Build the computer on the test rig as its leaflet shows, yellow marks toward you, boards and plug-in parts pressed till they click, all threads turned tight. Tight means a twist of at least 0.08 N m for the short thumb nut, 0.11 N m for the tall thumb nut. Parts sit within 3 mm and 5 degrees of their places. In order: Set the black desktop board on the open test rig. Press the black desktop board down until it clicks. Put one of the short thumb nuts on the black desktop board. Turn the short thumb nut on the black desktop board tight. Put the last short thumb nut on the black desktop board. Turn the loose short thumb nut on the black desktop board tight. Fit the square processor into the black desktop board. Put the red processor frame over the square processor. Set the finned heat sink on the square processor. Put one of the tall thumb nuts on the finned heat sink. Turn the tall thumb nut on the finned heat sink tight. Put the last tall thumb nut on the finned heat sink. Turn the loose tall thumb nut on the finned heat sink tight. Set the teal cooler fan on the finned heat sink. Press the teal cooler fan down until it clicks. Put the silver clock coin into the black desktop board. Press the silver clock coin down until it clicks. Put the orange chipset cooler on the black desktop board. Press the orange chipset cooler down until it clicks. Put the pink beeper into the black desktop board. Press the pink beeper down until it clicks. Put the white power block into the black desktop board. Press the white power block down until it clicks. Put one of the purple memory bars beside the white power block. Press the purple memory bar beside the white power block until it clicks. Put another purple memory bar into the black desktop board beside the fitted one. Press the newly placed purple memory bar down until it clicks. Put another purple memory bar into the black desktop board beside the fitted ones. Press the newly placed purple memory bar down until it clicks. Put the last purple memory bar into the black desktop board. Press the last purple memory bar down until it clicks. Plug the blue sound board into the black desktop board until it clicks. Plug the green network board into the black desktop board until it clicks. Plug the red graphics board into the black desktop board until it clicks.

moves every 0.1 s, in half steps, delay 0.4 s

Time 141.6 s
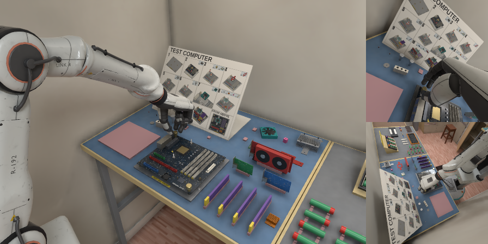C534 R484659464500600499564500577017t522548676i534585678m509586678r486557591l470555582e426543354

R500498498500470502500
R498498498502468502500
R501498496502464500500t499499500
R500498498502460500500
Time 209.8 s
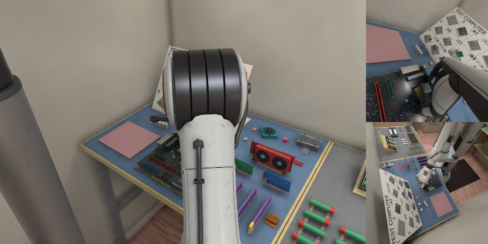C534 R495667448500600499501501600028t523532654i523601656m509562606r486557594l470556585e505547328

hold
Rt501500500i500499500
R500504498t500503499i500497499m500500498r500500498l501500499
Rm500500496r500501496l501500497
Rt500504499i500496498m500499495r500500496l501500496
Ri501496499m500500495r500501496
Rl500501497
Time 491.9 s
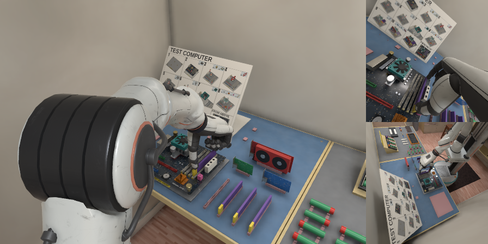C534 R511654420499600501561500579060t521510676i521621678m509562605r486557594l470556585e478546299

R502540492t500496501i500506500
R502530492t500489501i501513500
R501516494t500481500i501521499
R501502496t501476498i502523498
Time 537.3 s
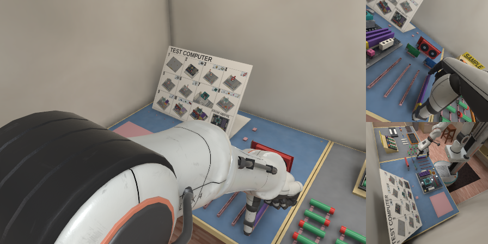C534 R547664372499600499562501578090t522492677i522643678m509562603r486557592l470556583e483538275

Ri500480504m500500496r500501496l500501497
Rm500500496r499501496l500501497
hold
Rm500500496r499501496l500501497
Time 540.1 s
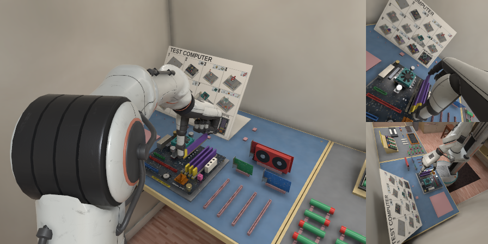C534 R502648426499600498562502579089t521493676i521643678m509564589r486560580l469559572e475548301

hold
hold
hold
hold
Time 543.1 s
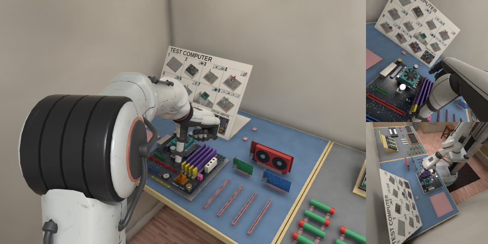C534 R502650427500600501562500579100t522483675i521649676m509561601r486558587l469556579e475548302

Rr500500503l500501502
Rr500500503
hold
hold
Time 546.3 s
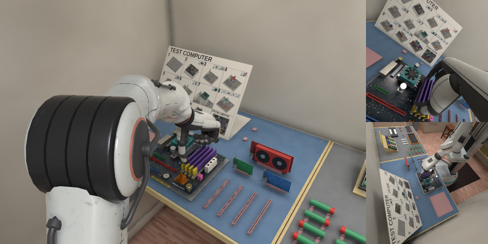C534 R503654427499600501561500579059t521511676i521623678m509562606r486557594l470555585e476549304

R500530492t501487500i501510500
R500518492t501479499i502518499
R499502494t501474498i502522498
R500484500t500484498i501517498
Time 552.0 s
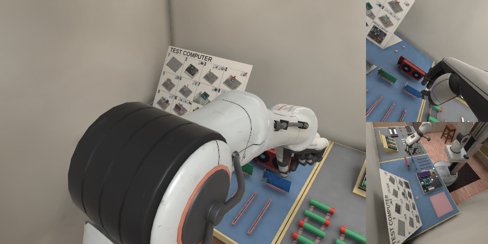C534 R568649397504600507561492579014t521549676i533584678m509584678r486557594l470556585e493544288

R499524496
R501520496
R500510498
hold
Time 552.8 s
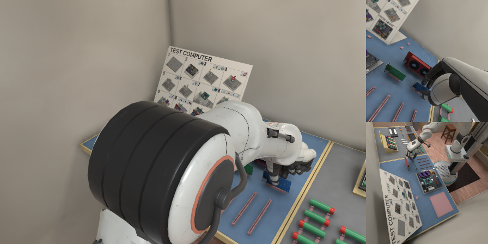C534 R565659399505600507561491579014t521549676i533584678m509584678r486557594l470556585e494546292

Rt500505500
Rt500504500i500495500m500495500
Rt500504500i500495500m500495500
Rt500504500i500495500m500495500
Rt500502500i500496500m500496500
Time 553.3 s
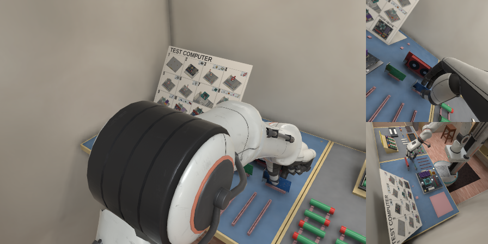C534 R565659399505600508561491579009t521552677i533582678m509582678r486557594l470556585e494546292

Rt501510496i499495498m500496498r500500498l500500499
Rt502522491i498491495m499492494r500500496l501500496
Rt503531486i497487493m499488492r500500496
Rt503529488i497487494r500500496l501501496
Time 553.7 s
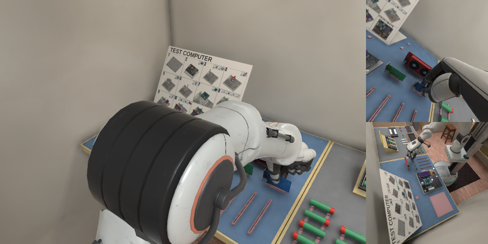C534 R565659399505600508561491579000t522555677i534576679m509576678r486557594l470556585e494546292

Rm498487494r500500496l501501496
Ri496486495r500500496
Rr500501496l500501497
Rm500487493r500501496l500501497
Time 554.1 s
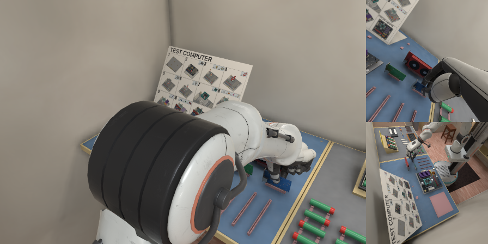C534 R565659399505600507561491579000t522558676i534575677m509575677r486557590l470556581e494546292

R500488498
R500470498i497486494r499501496l500501497
R494448499
R486430499
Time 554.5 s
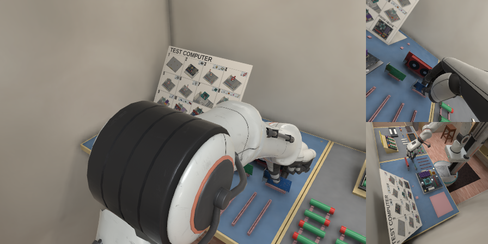C534 R565659399505600508561491579000t521558676i533575678m508575677r486557585l470557577e494546292

R464428504r500502499l500501499
R434436512
R410454519
R397478521r499502499
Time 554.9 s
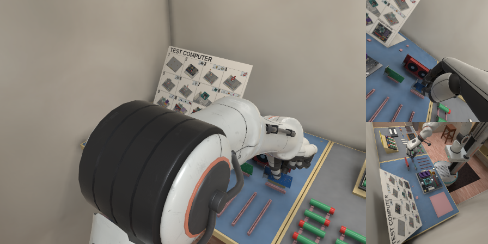C534 R564652399505600508561491579000t522558676i534575678m510575677r486558581l469559573e491544288

R393494522
R393498522
R395498520
R393500520
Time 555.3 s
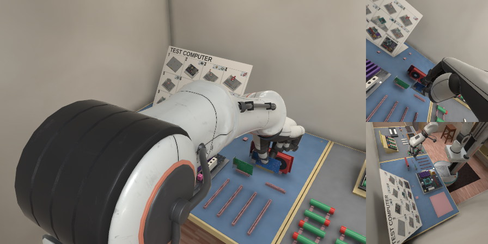C534 R549640402506600508561490579000t522558676i534575678m510575677r486560580l469559573e483540283

R393498522500500502500
R393500520
R393500520
R395498522
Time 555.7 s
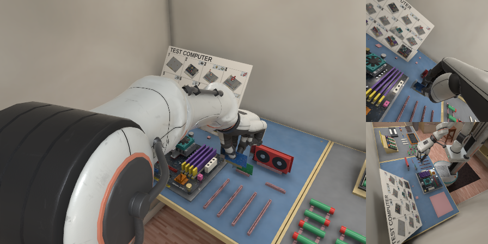C534 R526640407506600508561490579000t522558676i534575678m510575677r485561580l469560572e477539281

R393498522
R393500522
R395500520
R395504520
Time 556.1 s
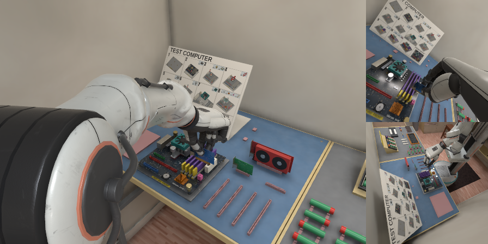C534 R506640411506600507562490578000t522558676i534575678m510575677r485561580l469560572e473539282

R406518518
R427538515
R455544509
R479540504
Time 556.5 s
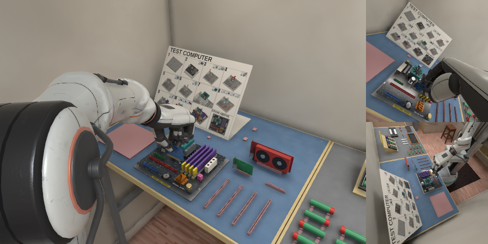C534 R479640416506600507561490578000t522558676i534575678m510575677r485561580l469560572e467541287

R496524499
hold
R503500497500500502500
hold
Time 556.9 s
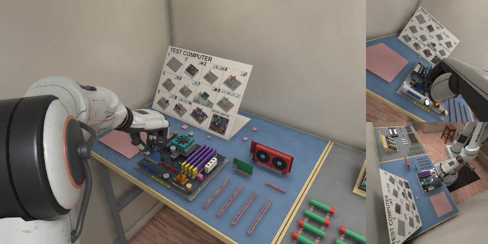C534 R465648419506600507561491578000t522558676i534575678m510575677r485561580l469560572e463544293

hold
hold
hold
hold
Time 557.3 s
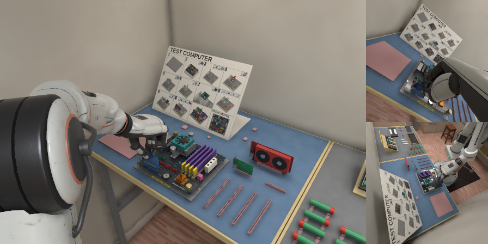C534 R465650419505600507561491578000t522558676i534575678m510575677r485561580l469560572e463544294

hold
Rt504528488
R500500500502500500500
R500506500504498501500
R500512500504498501500
R500514500
R498510500502500500500
R500504498
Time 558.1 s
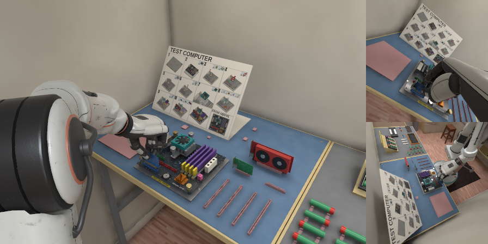C534 R465651419505600508561491578000t522558676i534575678m510575677r485561580l469560572e463544294

hold
R500500498
hold
Rt506538481i495481491m498482490
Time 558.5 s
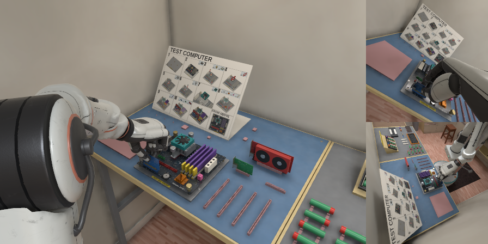C534 R465654420505599509561490579000t522558676i534575678m510575677r485561580l469560572e463544295

Rt507542479i495479490m497480489
R500502498
R499510496t506543478i494479490m494480489
R499518496
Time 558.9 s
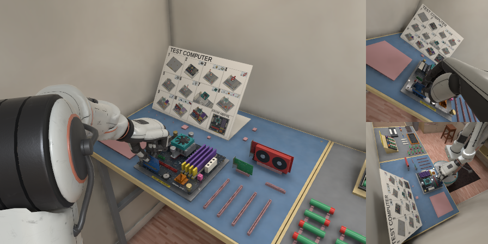C534 R465654420505599509561490579000t522558676i534575678m510575677r485561580l469560572e463544295

R499526494
R500534492t505543478m496481489
R500540492
R502542490
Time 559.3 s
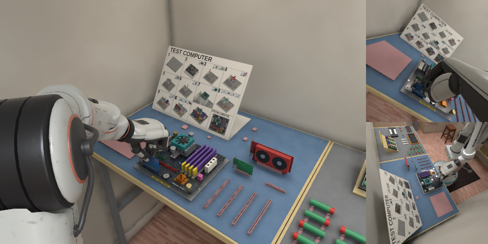C534 R465654419505599510561489579000t523559676i534574678m512575677r485561580l469560572e463544295

hold
R505540489
hold
hold
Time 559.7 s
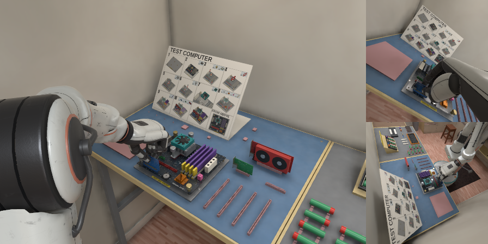C534 R464654420505599511560488579000t519559675i532575678m502575677r485561580l469560572e463544295

R508540490
R510540490
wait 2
R508526492
R505512495
R505502497
R503494497
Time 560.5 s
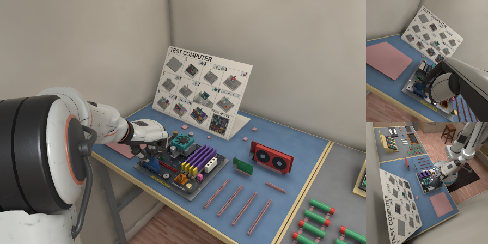C534 R465654420504599512560488579000t520559675i532575678m502575677r485561580l469560572e463544295

R503492497
hold
hold
R502496498t503522491i498489495m504489494
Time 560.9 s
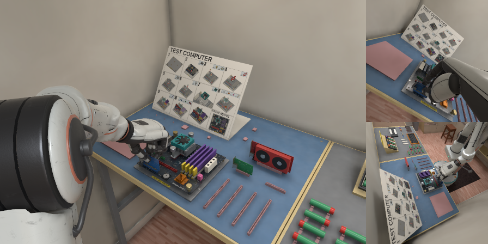C534 R465654420504599510560489579000t520559675i532575678m502575677r485561580l469560572e463544294

R500498498t499500500i500499500m500499500
Rt500499500i500501500m499501500
R500496498t500499500i500501500m499501500
R500482498t500499499i500502499m499502499
R500466498t500498500i500503500m500503500r500500501l500500501
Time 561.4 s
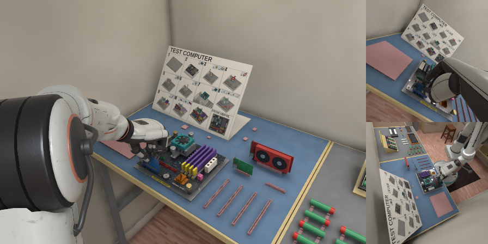C534 R465654420504599510561490579000t520558676i532576678m503576677r485561580l469560572e463544295

R500460498t500495500i500505500m501505500r500499502l500499502
R500468498t501496500m502503500r500498503l501498503
R500482498t501497500i501503500m503501500r500498506l501499504
R500494498m504501500r500499506l501498507
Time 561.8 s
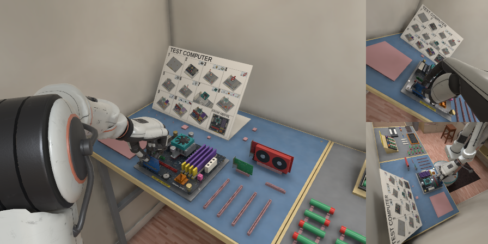C534 R465651420505599510561490579002t520555675i532578677m501578677r485561580l468560573e463544293

Rt501499501r500499504l500499505
Rt501499501m503501500r500500503
R500496498t501498501i501501501m503502501r500500503l501500502
R500480498i501501500r500500503l501500502
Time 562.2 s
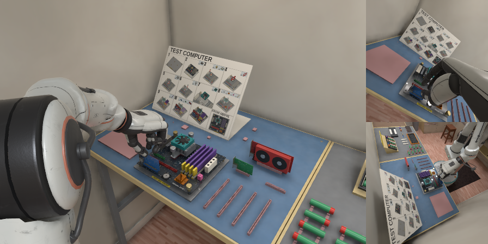C534 R465646419505599509561490579009t520551676i533583678m504581677r485559585l469558577e464543292

R507464497t500499500m501501500r500500503l501500502
R536462494r500500503l501500502
R571472493r500499502l501499501
R596492490l501499501
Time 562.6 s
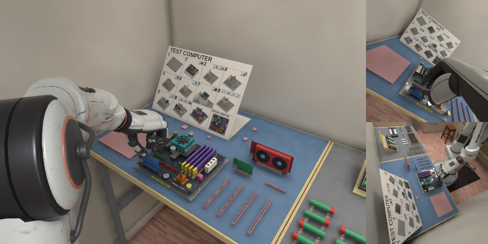C534 R465645420505599509561490579013t521549677i534584678m509584678r486558590l469557582e464543291

R605506488498500500500r500499501
R611512487
R609512489
R611512489
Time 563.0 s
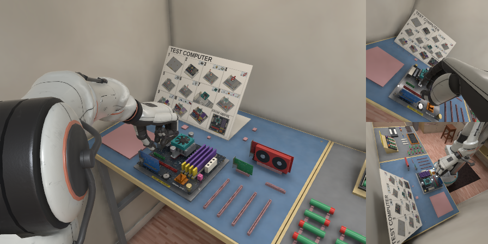C534 R478639419504599509561490579013t521549677i534584678m509584678r486558593l470556584e467541287

R609512489
R611512487500502498500
R609512487
R609512489498502498500
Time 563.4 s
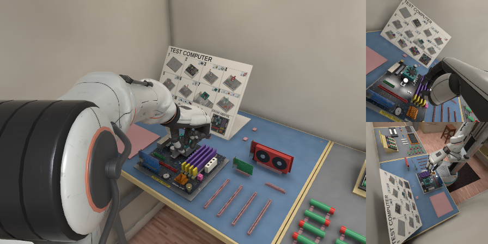C534 R502642417504600508560491579013t521549677i534584678m509584678r486557594l470556584e473541288

R607512489
R599510489
R586508490
R563504491
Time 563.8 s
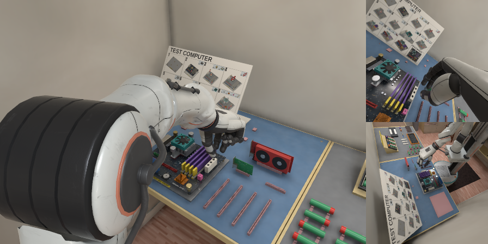C534 R526646415504600507561492579013t521549677i534584678m509584678r486557594l470556584e480543291

R540502494
R519498496
R505498497
hold
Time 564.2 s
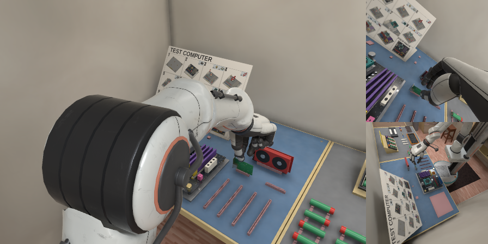C534 R544648414504600507561492579013t521549677i534584678m509584678r486557594l470556584e487545294

hold
hold
hold
hold
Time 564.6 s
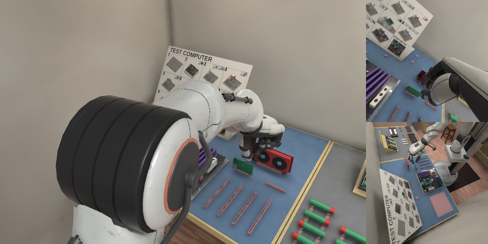C534 R547649414505600507561492579013t521549677i534584678m509584678r486557594l470556584e488546294

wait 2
R489504506
R479514512500498500500
R479524512
R486530507
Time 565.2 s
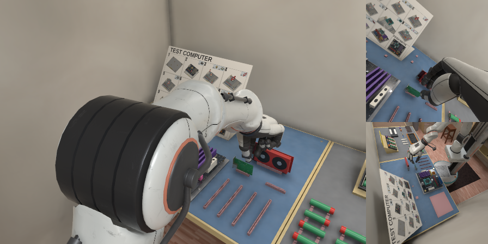C534 R547649414505600507561492579013t521549677i534584678m509584678r486557594l470556584e487546294

R493530503
R496528499
R498522498
R499518496
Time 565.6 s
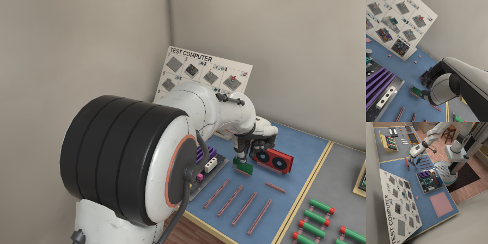C534 R543654417505600507561492579013t521549677i534584678m509584678r486557594l470556584e487547297

R500510498
hold
hold
R499496496
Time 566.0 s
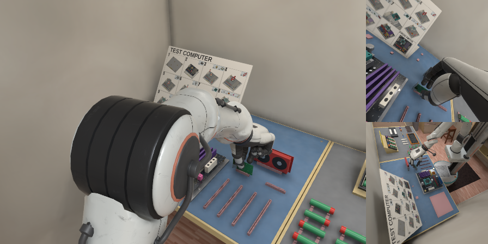C534 R543659417505600507561492579013t521549677i534584678m509584678r486557594l470556584e488548299

Rt500503500i500498500m500498500
Rt500505500i500496500m500495500
Rt500505500i500496500
Rt500505500i500495500m500495500
Rt500504500i500495500m500495500
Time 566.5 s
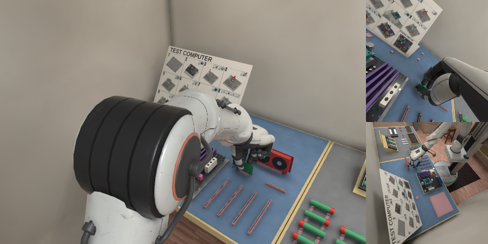C534 R543660417505600507561492579013t521549677i534584678m509584678r486557594l470556584e488548299

Rt500504500i500495500m500495500
Rt500501500i499500500m500500499
Rt501512496i498496498m500496497r500500498l500500499
Rt502523491i497491496m499491495r500500496l501500496
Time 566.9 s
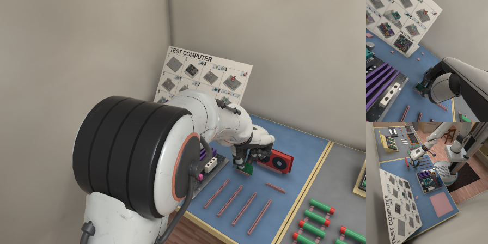C534 R543660417505600507561492579001t521555677i534578678m509578678r486557594l470556584e488548299

Rt503529487i497486494m499486493r500500496
Rr500500496l501501496
Ri497486494m499486493r500500496l501501496
Rr500501496
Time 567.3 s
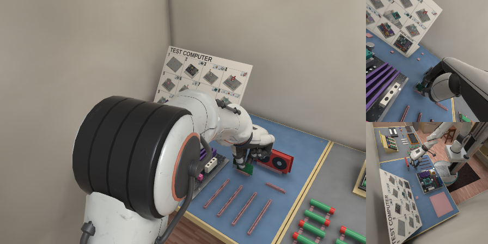C534 R543660417505600507561492579000t521558676i533576678m509576677r486557592l470556584e488548299

R500494498r500501496l500501497
R500480498r500501496l500501497
R498464498
R494444499r500501497l500501497
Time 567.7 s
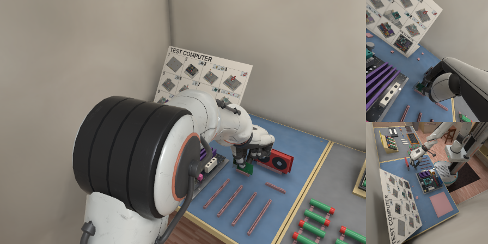C534 R543660417505600507561492579000t522559676i533576677m510576677r486557587l470557578e488548299

R488430499
R472418506r499502498l500501498
R453420510
R429436515
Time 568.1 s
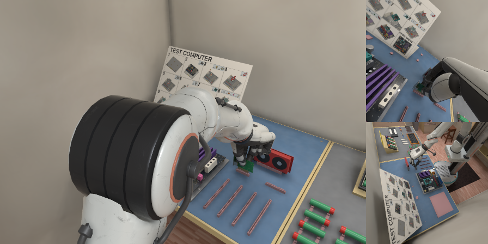C534 R542655417505600507561492579000t522559676i533576677m510576677r486558583l470558575e487547297

R414454520r500502499l500501500
R405478520
R401490521
R401496521
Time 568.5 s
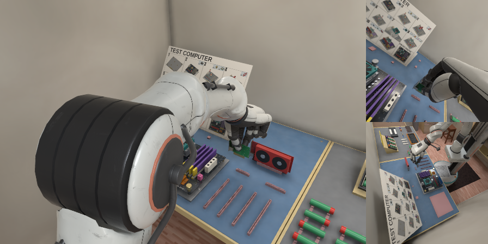C534 R535638419505600507561491579000t522559676i533576677m510576677r486560580l469559572e482544292

R401498523500500502500
R401498523
R401498523
R403498522
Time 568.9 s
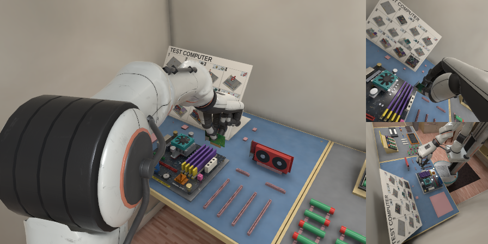C534 R514634423505600507561491579000t522559676i533576677m510576677r486561580l468560572e476543292

R401504523
R409522521
R420540517
R445558510
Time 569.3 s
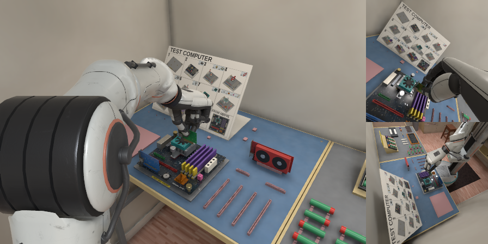C534 R495634428505600507561491579000t522559676i533576677m510575677r486561580l468560572e472544295

R470562506
R491552502
R498534498
R501514496
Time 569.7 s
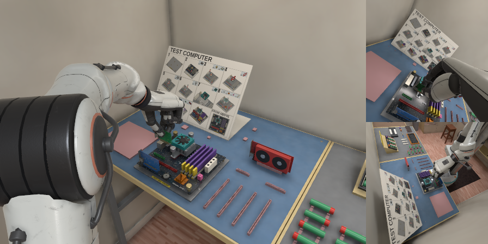C534 R473641433505600506561492579000t522559676i533576677m510575677r486561580l468560572e465548302

hold
Ri498487495m498486493
hold
hold
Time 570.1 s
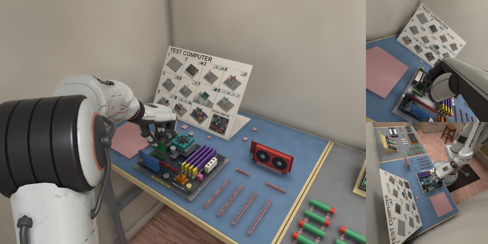C534 R471651433505600507561492579000t522559676i533576677m510575677r486561580l468560572e464550305

hold
hold
hold
hold
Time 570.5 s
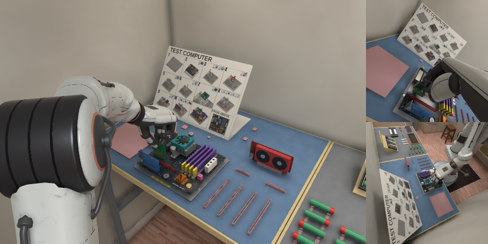C534 R471651433505600507561492579000t522559676i535575677m510576677r486561580l468560572e464550305

R500506500502502500500
R500512500
R500514498
R500510498
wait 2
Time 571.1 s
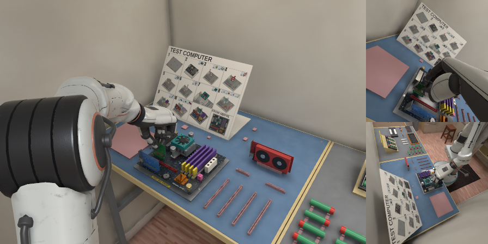C534 R471653434505600507562491578000t522559676i535575677m510576677r486561580l468560572e464550305

hold
Rt504533485i496486494m497483491
R501500496t505541480i495482492m497479489
R501506496t505542478i494481491m498479488
